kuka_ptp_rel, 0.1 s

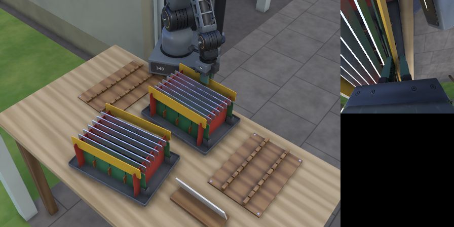R joints -38 5 137 0 38 153, 294 183 964, 0 0 -100, -90 43 0, 15. Torso joints 523. Base. Camera 1472 341 1952, -68 -18 -71, -26 97 0

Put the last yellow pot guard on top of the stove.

PTP_REL {A1 -0.07, A2 -2.05, A3 -0.42, A4 -0.02, A5 2.53, A6 0.09}
GRIP(54.8)
